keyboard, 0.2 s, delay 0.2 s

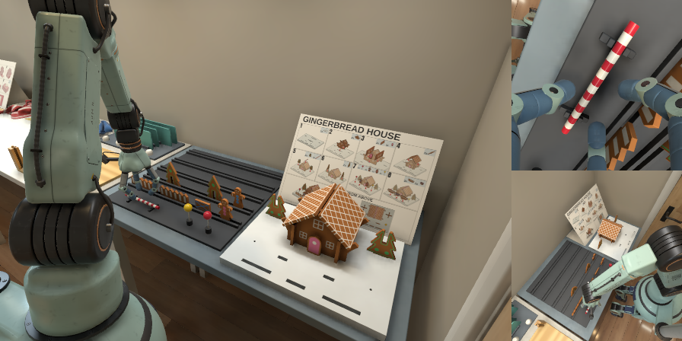R -364 516 784, 0 100 -1, 49 0 87, 45, tips 0 -30 146, 26 15 147, -26 15 146. Base. Camera 573, 0 49 87, 100 -1 0

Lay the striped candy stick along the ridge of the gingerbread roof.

> f14 x22 thumb 0 9 0 index -8 -5 0 middle 8 -5 0
